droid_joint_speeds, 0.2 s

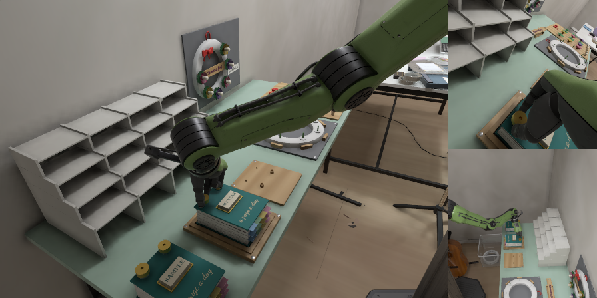R joints 28 33 49 -99 130, 428 -540 80, 12 -5 -99, -86 -51 -8, 10, tips 15 29 125, 15 64 125, 6 45 63, -10 43 56. Torso joints 846. Base. Camera 719 -131 518, -56 -64 -53, -73 68 -5

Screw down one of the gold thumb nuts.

[-0.40, 0.05, 0.61, 0.10, -0.53, 0.88, -0.003, -0.046, 0.010, -0.003, 0.039, 0.008, 0.000, 0.000, 0.000, 0.000, 0.000, 0.000, 0.000, 0.000, 0.000, 0.00]
